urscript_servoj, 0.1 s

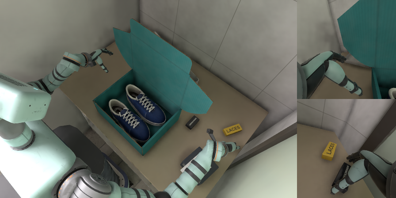R joints 28 39 5 78 37 -74 77, 599 -492 29, 31 17 -94, 62 -78 7, 81, tips 13 -10 103, 18 89 104, 3 90 105. L joints 33 29 -12 133 51 -118 116, 507 175 200, 41 -42 -81, -83 -53 -15, 81, tips 13 11 103, 18 -89 104, 4 -90 105. Torso joints 233. Base. Camera 138 -392 990, 37 31 -87, 65 -76 1
servoj([0.4936, 0.6858, 0.0951, 1.3663, 0.6464, -1.2842, 1.3518]) # right
rq_move(0) # right
set_thumb([0.013, -0.010, 0.103]) # right
set_index([0.018, 0.089, 0.104]) # right
set_middle([0.003, 0.090, 0.105]) # right
servoj([0.5698, 0.5010, -0.2099, 2.3201, 0.8911, -2.0678, 2.0293]) # left
rq_move(0) # left
set_thumb([0.013, 0.011, 0.103]) # left
set_index([0.018, -0.089, 0.104]) # left
set_middle([0.004, -0.090, 0.105]) # left
set_torso([0.233])
set_base([0.000, 0.000, 0.0000])

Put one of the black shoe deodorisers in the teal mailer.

servoj([0.4669, 0.6827, 0.0942, 1.3590, 0.6323, -1.2420, 1.3390]) # right
set_index([0.018, -0.090, 0.104]) # left
set_base([0.000, 0.000, 0.0001])
